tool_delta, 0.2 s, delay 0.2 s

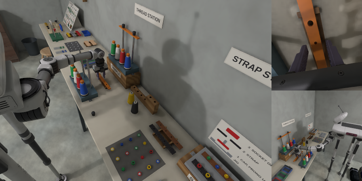R -234 799 1038, 0 100 0, 84 1 54, 40. Base. Camera 830, 5 67 74, 100 -8 0

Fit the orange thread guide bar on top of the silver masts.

R500500504500500500460 B500500500
